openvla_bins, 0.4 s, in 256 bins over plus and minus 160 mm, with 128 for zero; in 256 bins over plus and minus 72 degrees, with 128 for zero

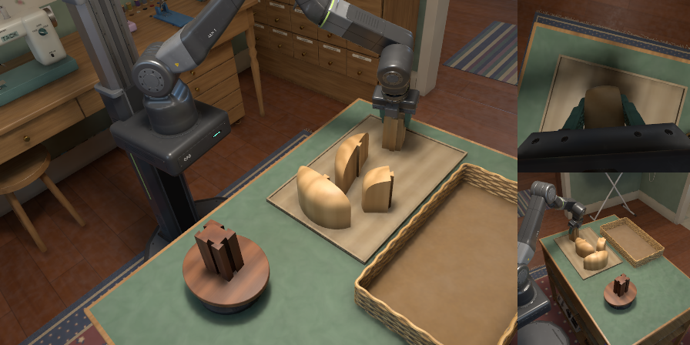R 385 -147 1193, 28 46 84, 89 21 -41, 52. Base. Camera 840, -14 -73 -67

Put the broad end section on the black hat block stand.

127 125 125 128 128 128 97 128 128 128
